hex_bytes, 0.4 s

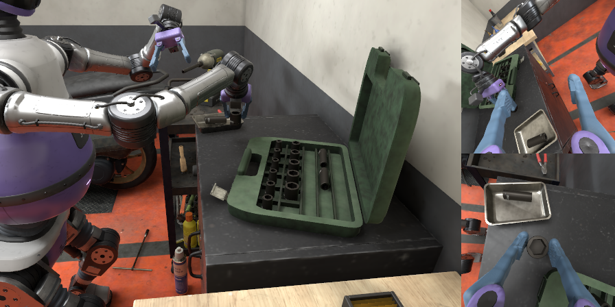R 24 388 1009, 2 82 57, 100 0 -4, 35. L -185 243 1061, 11 55 -83, -97 26 4, 100. Camera 485, 1 47 88, 100 -2 0

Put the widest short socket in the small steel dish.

A7758BA1192C7F6649BB0800800800800800800000
